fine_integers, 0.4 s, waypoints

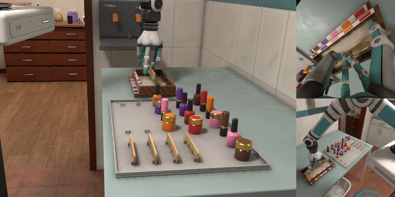R 474 432 89, 0 -3 -100, 97 23 -1, 2, tips 0 -8 146, 91 -30 144, 6 7 147, -6 7 147, -89 -29 145. Base. Camera 569 -847 394, -7 94 -33, 100 9 3
47382,43229,8869,19433,24449,-345,214,0,-807,14591,9069,-2965,14423,571,726,14740,-649,749,14719,-8917,-2872,14476,0,0,0

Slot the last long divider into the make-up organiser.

47618,43250,8139,19415,24427,-178,0,0,-67,14195,8954,-2930,14456,-33,-32,14204,-50,48,14218,-8973,-2888,14458,-12,23,-2
